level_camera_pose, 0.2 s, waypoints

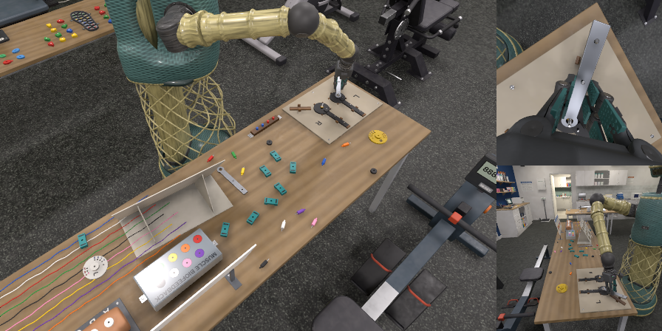R 486 1172 1452, 4 97 23, 99 0 -15, 23. Base. Camera 1232, 0 79 61, 100 0 0
R621793613504597523599500485023 B500500500

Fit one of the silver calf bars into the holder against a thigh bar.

R622793614504598521599499485000
